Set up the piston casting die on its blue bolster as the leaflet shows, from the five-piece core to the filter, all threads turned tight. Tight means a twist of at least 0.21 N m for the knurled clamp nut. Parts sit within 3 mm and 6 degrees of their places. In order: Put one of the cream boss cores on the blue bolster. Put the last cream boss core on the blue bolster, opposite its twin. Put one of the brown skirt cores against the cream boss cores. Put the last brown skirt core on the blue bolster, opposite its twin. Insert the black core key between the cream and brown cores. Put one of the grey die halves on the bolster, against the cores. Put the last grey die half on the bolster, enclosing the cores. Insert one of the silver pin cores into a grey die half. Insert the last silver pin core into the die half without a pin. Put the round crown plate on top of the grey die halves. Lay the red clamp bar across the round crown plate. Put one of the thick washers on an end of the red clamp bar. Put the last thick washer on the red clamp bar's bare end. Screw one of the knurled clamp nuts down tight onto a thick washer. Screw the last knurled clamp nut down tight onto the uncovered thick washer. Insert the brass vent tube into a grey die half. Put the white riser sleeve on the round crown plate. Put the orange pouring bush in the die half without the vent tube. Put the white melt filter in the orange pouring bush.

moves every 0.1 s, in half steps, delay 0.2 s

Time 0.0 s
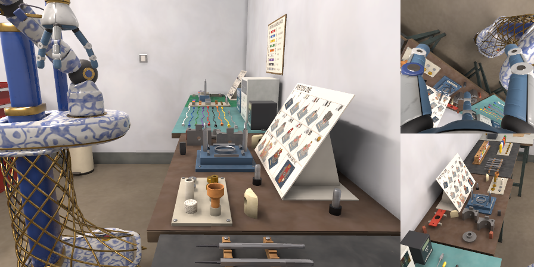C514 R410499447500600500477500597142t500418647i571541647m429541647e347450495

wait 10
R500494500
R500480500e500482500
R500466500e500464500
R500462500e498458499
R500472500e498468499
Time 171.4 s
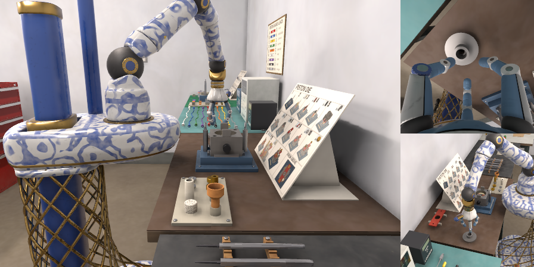C514 R519563570499600499539500408051t500466647i529517647m471517647e499448513

R500516503
hold
hold
R500498500
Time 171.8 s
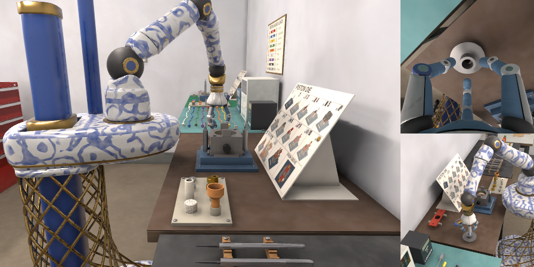C514 R519567571499600500539500408051t500467647i529517647m471517647e500451515

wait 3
R500498500
hold
hold
R500500500
R500502500
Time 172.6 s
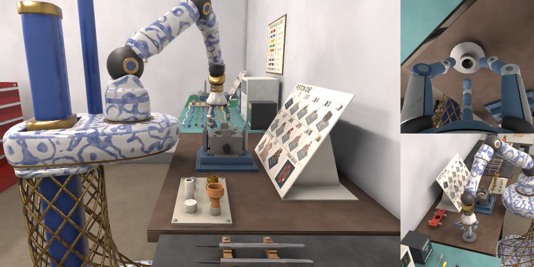C514 R519566572499600500539501408051t500467647i529517647m471517647e499451515

R500514500
R500528500
R502534501
R500532500
R500520500
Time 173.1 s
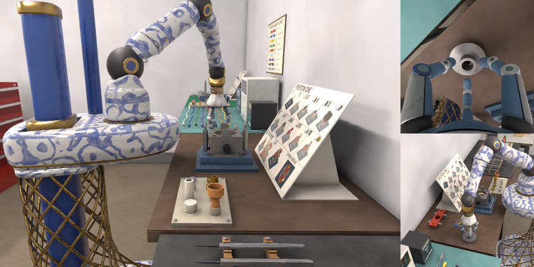C514 R519570572499600500539501408051t500467647i529517647m471517647e501453517

hold
hold
hold
Rt500505500i495497500m505497500
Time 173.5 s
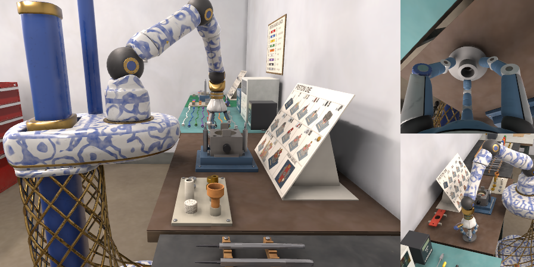C514 R519574572499600500539501408051t500467647i529517647m471517647e501455518

hold
Rt500505500m505497500
Rt500505500i495497500m505497500
Rt500505500i495497500m505497500
Rt500505500i495497500m506497499
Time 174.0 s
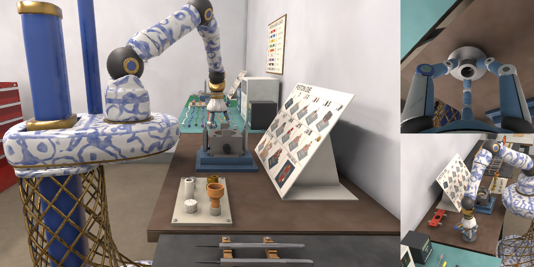C514 R519574572499600500539501408038t500473647i524514647m477514647e501455518

Rt500505500i499499500m501499499
Rt500506498i491495496m510494496
Rt500518491i476486486m525485486
Rt500527484i465479475m536479474
Rt500522488i471483481m531483480
Rt500524487i468481478m534481477
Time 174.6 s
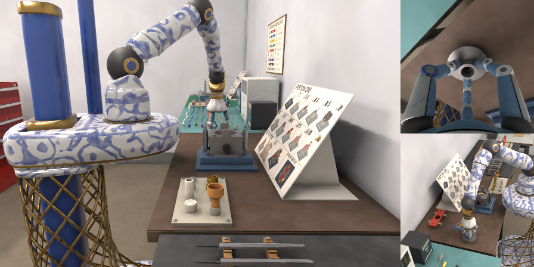C514 R519574572499600500539501408030t500478646i520512646m479512647e501455518

Rt500527485i466479475m537480474
Rt500529482i463478470m539478469
hold
R500488500
R500470500i463478471
R499444492500502500500
R500418479500504500500e481448457
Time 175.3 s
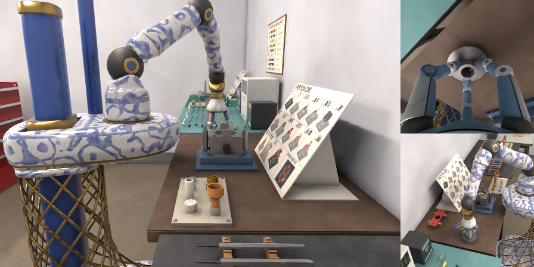C514 R519573572499600500539501408030t500479645i520512646m479512647e500454517

R502406454500510500500e477438441
R505416427500518500500
R503434408500526500500
R504450395500530500500
